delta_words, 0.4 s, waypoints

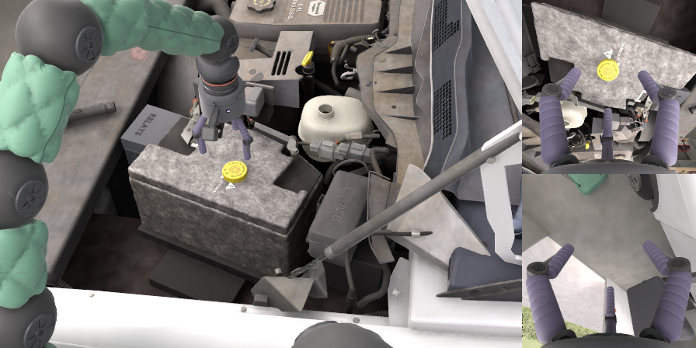R 28 606 163, 0 100 0, 32 0 95, 102. L -109 868 894, 0 100 -2, -96 0 -27, 89. Camera 2148, -4 73 68, 100 5 0

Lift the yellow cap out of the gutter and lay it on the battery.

R away 1 tipaway 0 open 1 L left 5 up 30 near 8 tipaway 0 open 13
